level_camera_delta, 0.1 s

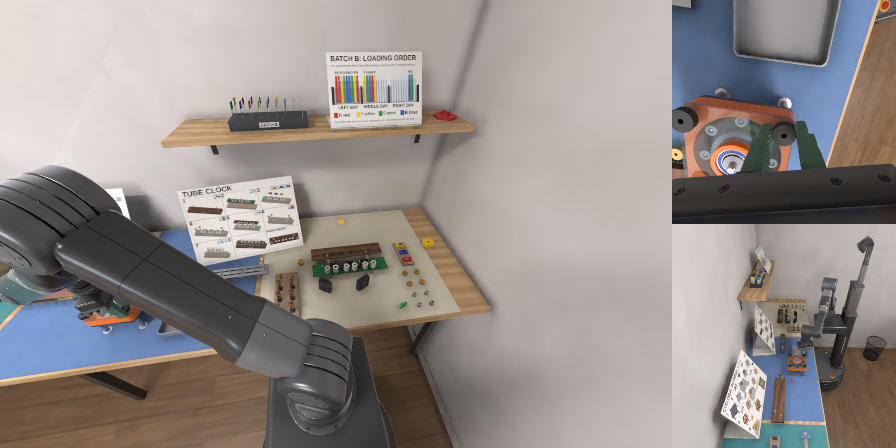R -615 615 324, 0 100 0, 38 0 -93, 25. Base. Head -9 41. Camera 723, 0 66 75, 100 0 0

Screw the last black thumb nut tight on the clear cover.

R500500500500500500514 B500500500
